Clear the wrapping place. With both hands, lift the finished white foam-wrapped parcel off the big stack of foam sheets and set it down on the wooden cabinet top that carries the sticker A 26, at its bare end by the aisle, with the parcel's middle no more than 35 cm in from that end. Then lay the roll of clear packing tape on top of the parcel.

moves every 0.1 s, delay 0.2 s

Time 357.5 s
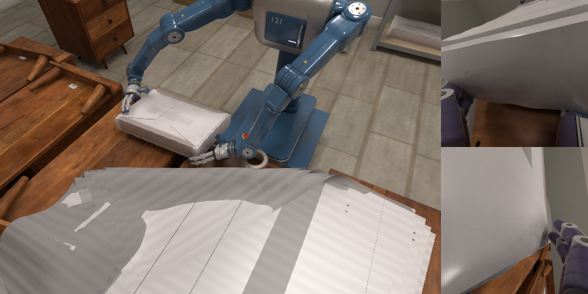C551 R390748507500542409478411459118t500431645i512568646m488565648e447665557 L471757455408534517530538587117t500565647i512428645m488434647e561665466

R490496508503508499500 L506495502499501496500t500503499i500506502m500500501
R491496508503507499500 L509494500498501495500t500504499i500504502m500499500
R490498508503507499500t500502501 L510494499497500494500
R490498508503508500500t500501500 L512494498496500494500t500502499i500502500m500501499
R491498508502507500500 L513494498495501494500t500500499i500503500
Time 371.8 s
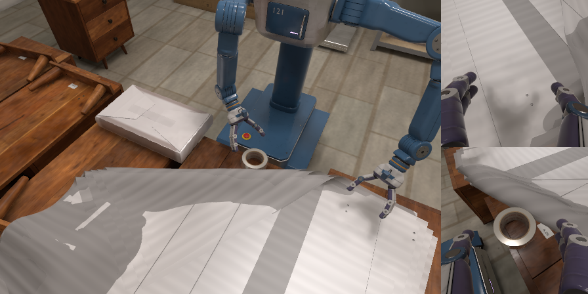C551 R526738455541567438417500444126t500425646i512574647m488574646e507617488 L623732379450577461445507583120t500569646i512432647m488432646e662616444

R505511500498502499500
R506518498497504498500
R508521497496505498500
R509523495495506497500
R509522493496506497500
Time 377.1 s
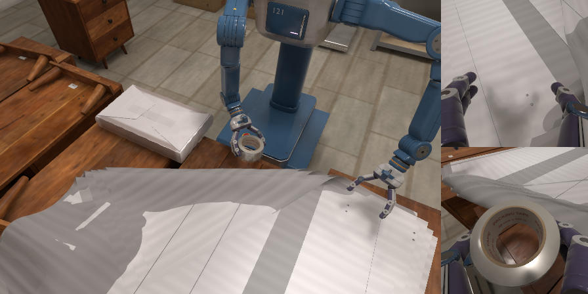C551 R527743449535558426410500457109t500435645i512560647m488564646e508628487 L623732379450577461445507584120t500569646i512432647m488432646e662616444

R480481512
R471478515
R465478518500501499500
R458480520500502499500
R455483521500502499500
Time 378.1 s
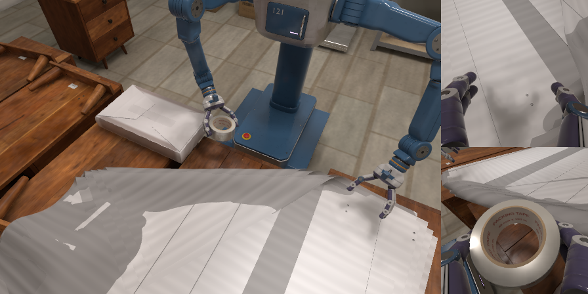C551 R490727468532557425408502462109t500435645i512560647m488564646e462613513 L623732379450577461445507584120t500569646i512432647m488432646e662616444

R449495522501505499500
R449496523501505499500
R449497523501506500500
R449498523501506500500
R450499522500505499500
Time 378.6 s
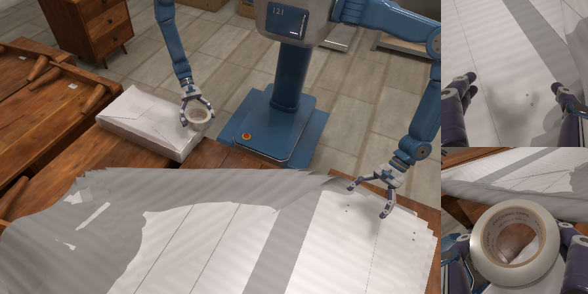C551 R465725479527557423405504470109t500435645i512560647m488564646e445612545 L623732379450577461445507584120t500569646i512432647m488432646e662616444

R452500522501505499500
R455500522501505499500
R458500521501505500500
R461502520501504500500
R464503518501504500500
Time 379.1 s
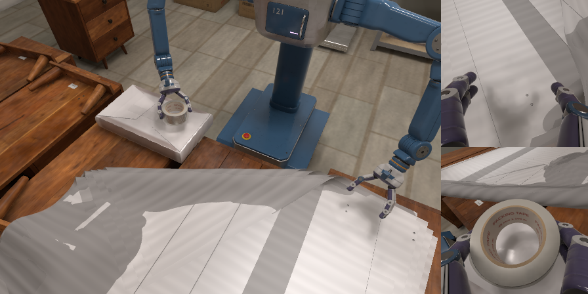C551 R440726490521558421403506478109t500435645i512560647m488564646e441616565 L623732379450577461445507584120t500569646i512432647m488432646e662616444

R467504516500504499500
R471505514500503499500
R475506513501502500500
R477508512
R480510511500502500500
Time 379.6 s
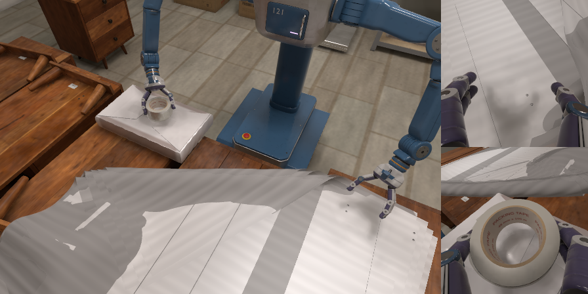C551 R424730498518558420402507483109t500435645i512560647m488564646e441621565 L623732379450577461445507584120t500569646i512432647m488432646e662616444

R486511509
R490512507
R493511505
R496510504
R499508503
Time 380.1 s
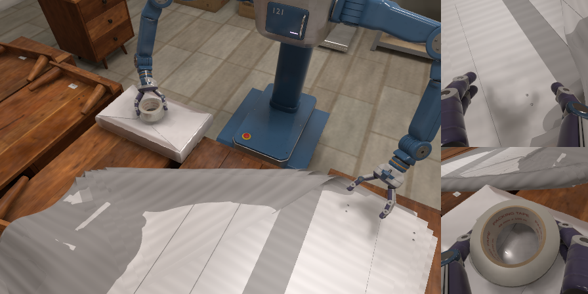C551 R416737501517558420402508484109t500435645i512560647m488564646e441629558 L623732379450577461445507583120t500569646i512432647m488432646e662616444

R501507503
R501506503
hold
hold
hold
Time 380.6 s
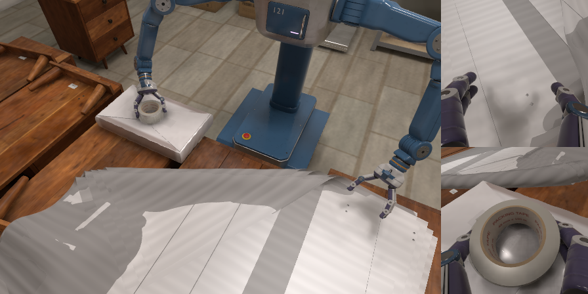C551 R416739501516557420401506484109t500435645i512560647m488564646e442632556 L623732379450577461445507583120t500569646i512432647m488432646e662616444

hold
R501501503
R501499503
R501498502t500511503i500493502m500488503
Rt500500503i500504502m500501503
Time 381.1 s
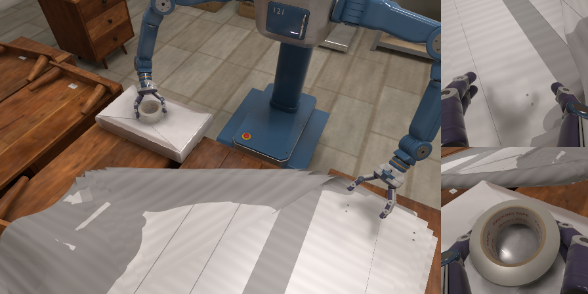C551 R416739501516558420401507485109t500435645i512560647m488564646e442631556 L623732379450577461445507584120t500569646i512432647m488432646e662616444

Rt500491500i500511500m500508501
Rt500491500i500510500m500506501
Rt500492499i500512498m500508499
Rt500495499i500506499m500506499
Rt500498500i500502500m500505499
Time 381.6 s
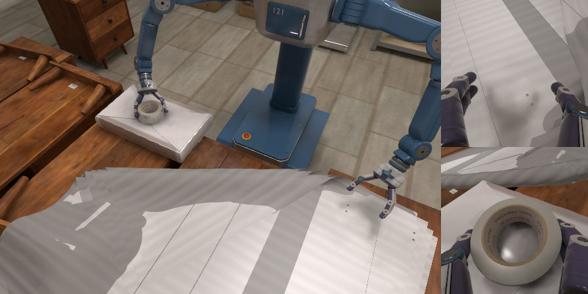C551 R416739501517558420401507485126t500426646i512572647m488572647e442631556 L623732379450577461445507583120t500569646i512432647m488432646e662616444

R501497502m500501500
R500492503t500501500m500498500
R499485503500499501500t500502500
R499476503498497500500
R499469502495494500500
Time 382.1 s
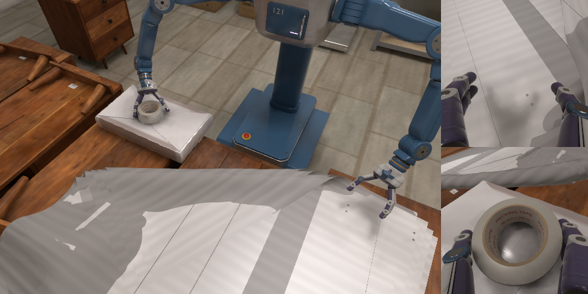C551 R416737502517558420401507485126t500424646i512574647m488575647e441629559 L623732379450577461445507583120t500569646i512432647m488432646e662616444

R498462501493491499500
R497457498492489499500
R497460496492489499500
R497466496493491499500
R498476496495493500500
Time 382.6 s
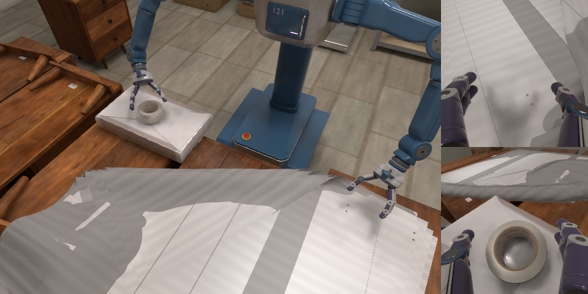C551 R415720501528549418405505470126t500425646i512574647m488574646e441622567 L623732379450577461445507583120t500569646i512432647m488432646e662616444

R499483498496495500500
R501490500
hold
hold
hold
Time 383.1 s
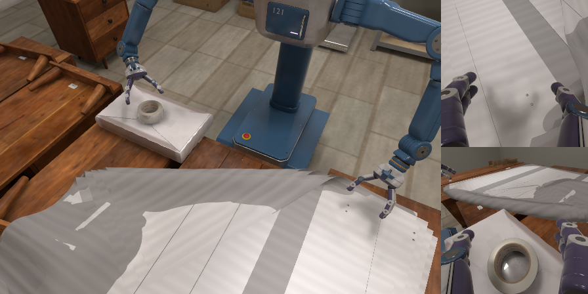C551 R414711499536543418408503461126t500425646i512574647m488574646e441621566 L623732379450577461445507584120t500569646i512432647m488432646e662616444

hold
hold
R500498502
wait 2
R501497502
hold
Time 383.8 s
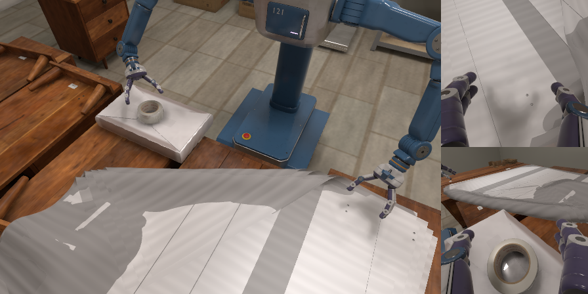C551 R414711498536543417408503461126t500425646i512574647m488574646e441622565 L623732379450577461445507583120t500569646i512432647m488432646e662616444

hold
hold
hold
hold
hold
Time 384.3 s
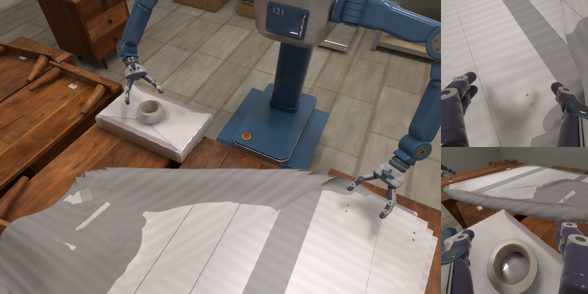C551 R414711498536543417408503461126t500425646i512574647m488574646e441621565 L623732379450577461445507583120t500569646i512432647m488432646e662616444

hold
hold
hold
hold
hold
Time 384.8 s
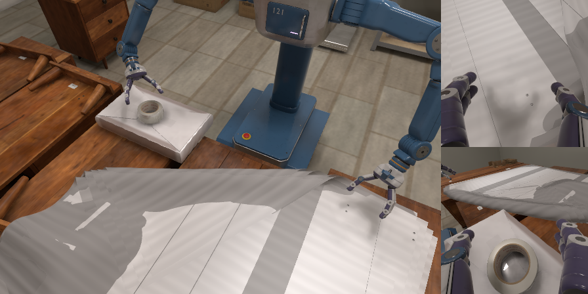C551 R414711498536543417408503461126t500425646i512574647m488574646e441621565 L623732379450577461445507584120t500569646i512432647m488432646e662616444

done
